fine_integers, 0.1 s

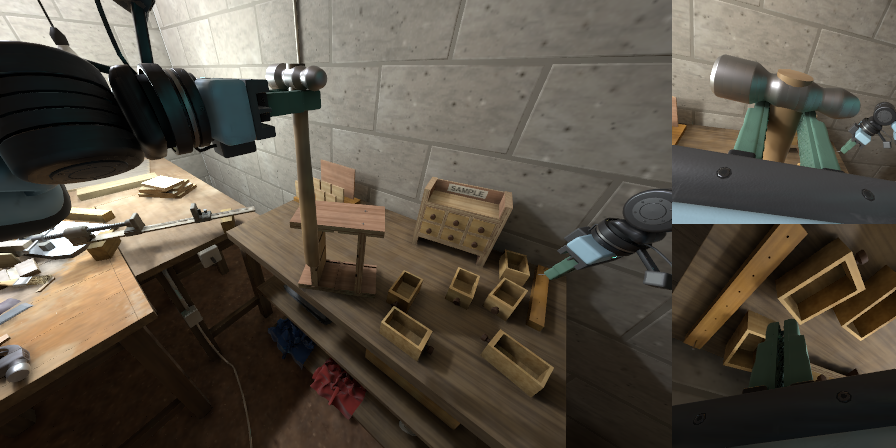R 520 -529 952, 26 10 -96, -21 98 4, 3. L 518 12 1303, 63 -78 1, -78 -63 1, 25. Base. Head -4 35. Camera 201 -7 1333, 82 -6 -57, -7 -100 0
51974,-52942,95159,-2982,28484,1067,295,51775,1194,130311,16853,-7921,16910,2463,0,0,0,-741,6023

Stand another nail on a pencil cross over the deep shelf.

50840,-52234,94149,-5313,28298,845,0,51731,1194,130411,16809,-7929,16960,0,13,9,0,-712,6023
